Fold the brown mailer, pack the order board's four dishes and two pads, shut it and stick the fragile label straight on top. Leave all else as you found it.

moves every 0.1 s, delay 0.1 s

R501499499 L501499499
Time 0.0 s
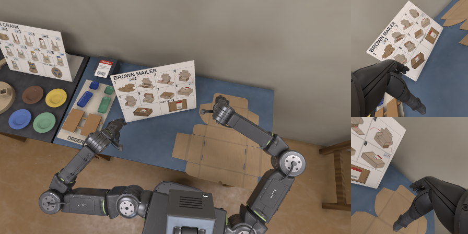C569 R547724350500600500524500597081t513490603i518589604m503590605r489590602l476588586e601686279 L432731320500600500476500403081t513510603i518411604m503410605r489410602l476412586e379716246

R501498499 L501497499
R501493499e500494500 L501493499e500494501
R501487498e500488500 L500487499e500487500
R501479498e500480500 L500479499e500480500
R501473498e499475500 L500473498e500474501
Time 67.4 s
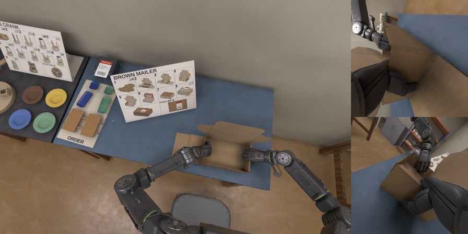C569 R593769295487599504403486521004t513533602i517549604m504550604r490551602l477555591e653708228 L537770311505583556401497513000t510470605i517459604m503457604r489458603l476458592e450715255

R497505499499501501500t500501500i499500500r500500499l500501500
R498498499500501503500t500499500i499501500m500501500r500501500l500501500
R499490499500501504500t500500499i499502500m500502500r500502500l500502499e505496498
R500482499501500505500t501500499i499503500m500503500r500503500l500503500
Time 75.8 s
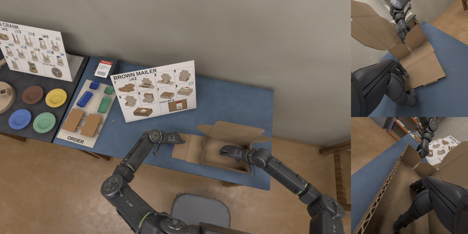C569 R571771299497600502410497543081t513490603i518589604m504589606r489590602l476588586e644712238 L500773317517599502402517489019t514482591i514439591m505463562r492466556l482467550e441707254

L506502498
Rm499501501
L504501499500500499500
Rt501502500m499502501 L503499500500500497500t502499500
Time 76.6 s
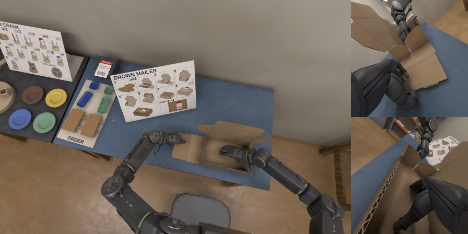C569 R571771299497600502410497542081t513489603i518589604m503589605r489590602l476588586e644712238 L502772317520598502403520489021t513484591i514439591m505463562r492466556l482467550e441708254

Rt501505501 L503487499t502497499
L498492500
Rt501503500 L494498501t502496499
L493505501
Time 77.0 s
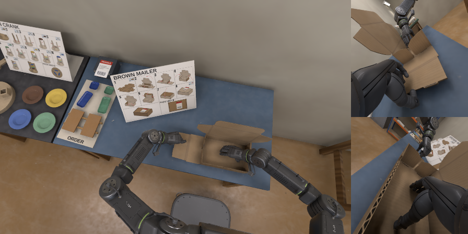C569 R571771299498600502410497542081t513491603i518589604m503590605r489590602l476588586e644712238 L502769317524597503404524489020t513484591i514439591m505463562r492466556l482467550e440706253

L495510501
L497513501
L499513500t499501500
L501510500t499502500
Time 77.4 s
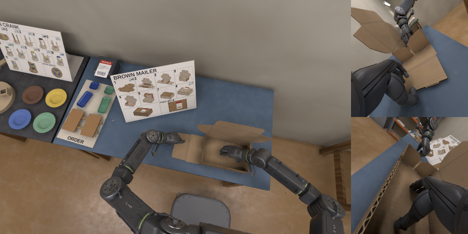C569 R571771299498600502409497542081t513491603i518589604m503591605r489590602l476588586e644712238 L500771317524597503404524489017t515480590i514439591m505463562r492466556l482467550e441707253

Rm499501501 L504506499
L505502499
L506501499
hold
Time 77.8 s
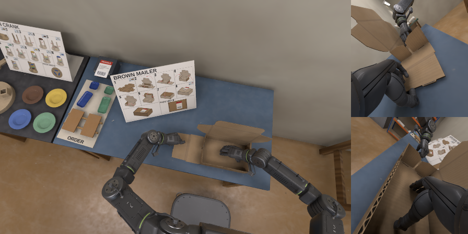C569 R571771299498600502409497542081t513491603i518589604m503590605r489590602l476588586e644712238 L501773317524597503404524489019t514482590i514439591m505463562r492466556l482467550e442709253

Rm499500501 L504501500500500499500
L503497500500501496500
L502492499500502494500e498498500
Rm499501501 L502485499500502492500
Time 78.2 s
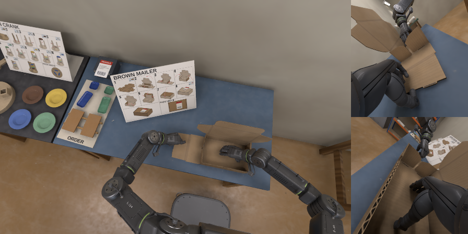C569 R571771299498600502409497542081t513491603i518589604m503590605r489590602l476588586e644712238 L501773317524597503404525489020t513484591i514439591m505463562r492466556l482467550e442709253

L503480499501501491500
L505475499501500490500t501498500
L507471499501500490500
L511466498500500492500t501497500
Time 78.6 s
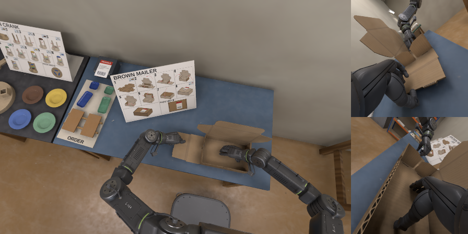C569 R571771299498600502409498542081t513491603i518589604m503590605r489590602l476588586e644712238 L502767316533594504406533491020t513484591i514439591m505463562r492466556l482467550e440708252

L516463497500500494500
Rt500503501 L522460496t501496499
L528460494
L534461493t501495499
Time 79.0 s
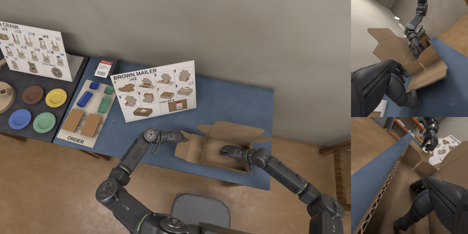C569 R571771299498600502409498542081t513491603i518589604m503590605r489590602l476588586e644712238 L506756316540592504409540491021t514484591i514439591m505463562r492466556l482467550e437705251

L539464492e499489510
L543469491500500501500
L546474491499500504500
L549481490499500507500
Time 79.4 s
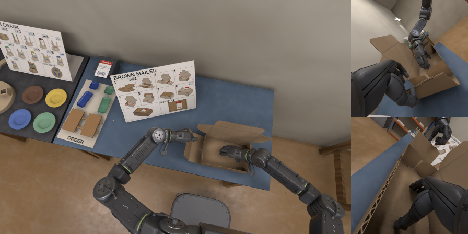C569 R571771299498600501410498542081t513491603i518589604m503589605r489590602l476588586e644712238 L518744314540592504409540491018t514481590i514439591m505463562r492466556l482467550e436701254

L550487490499500509500
L550493490499500510500t500499500
Rm500502502 L544497492499500510500
L516499497500500504500t500501500
